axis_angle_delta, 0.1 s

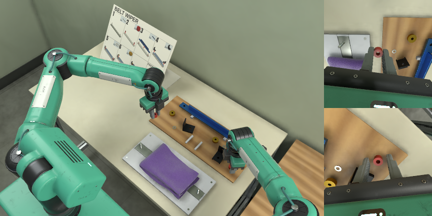R 628 -180 15, 0 0 -100, -70 -72 0, 37. L 563 175 115, 1 0 -100, 99 -16 1, 19. Base. Camera 20 -370 1131, 45 42 -79, 67 -74 -1

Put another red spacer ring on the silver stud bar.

right position: 0.0 0.0 0.0
left position: -5.2 -1.1 0.0; rotation: 0.01 0.15 0.99 5.1; gripper: 0.0
base: 0.0 0.0 0.0
